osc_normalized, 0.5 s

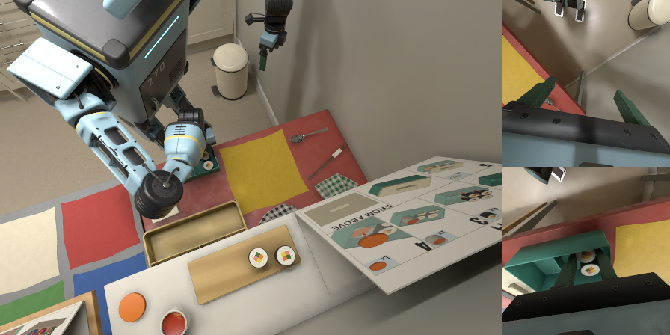R 282 -140 44, 18 -17 -97, 68 73 0, 37. L 358 267 232, 0 -1 -100, 1 100 -1, 110. Base. Camera 578 -406 964, -11 31 -94, 90 44 4

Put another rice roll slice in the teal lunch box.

[-0.001, 0.000, 0.019, 0.000, 0.000, 0.000, 0.19, 0.000, 0.000, 0.000, 0.000, 0.000, 0.000, -1.00, 0.000, 0.000, 0.000]
